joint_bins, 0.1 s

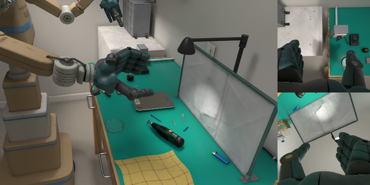R joints -15 84 68 4 29 14, 544 -754 342, 98 5 -20, 4 91 42, 99, tips 0 -64 181, 43 61 184, 14 61 184, -14 61 184, -43 61 184. L joints 47 18 92 18 -112 104, 673 242 291, 42 0 -91, 0 -100 0, 156, tips 0 97 180, 43 -93 183, 14 -93 183, -14 -93 183, -43 -93 183. Torso joints 640. Camera 295 -1470 727, 27 82 -51, 96 -29 5

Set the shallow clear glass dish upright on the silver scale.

127 126 135 151 112 121 162 128 128 128 128 128 128 128 128 128 128 128 128 128 128 128 128 128 128 128 128 128 255 128 128 128 128 128 128 128 128 128 128 128 128 128 128 128 128
